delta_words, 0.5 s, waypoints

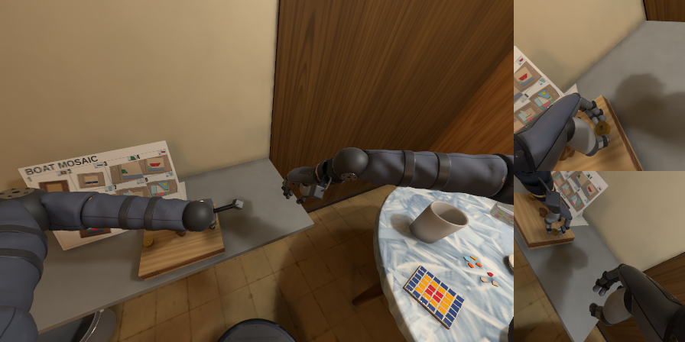R 121 441 351, 0 100 0, -72 0 70, 21, tips 15 29 124, 24 64 125, 6 64 125, -10 40 66, -22 39 60. L -160 545 326, 0 100 -1, 34 -1 -94, 22, tips 14 -26 124, 23 -62 125, 6 -63 125, -10 -43 56, -22 -42 51. Base. Camera 615, 0 68 73, 100 0 0

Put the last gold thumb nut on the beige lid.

R right 0 open 1t500500500i500500500m500501500l500500500 L right 1 down 1 cw 37 close 15t501488497i500504498m500506498r500501500l501501500 B500500500
